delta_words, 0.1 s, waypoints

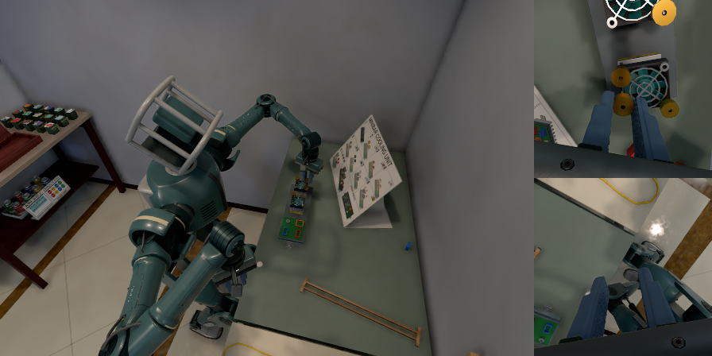R -101 737 360, -1 100 0, -89 -1 -45, 31. L 158 884 909, 0 100 0, -80 0 61, 19. Base. Camera 1011, -2 69 72, 100 2 0

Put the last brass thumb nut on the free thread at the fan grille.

R right 0 tipaway 0 L left 30 up 2 near 112 ccw 19 close 19
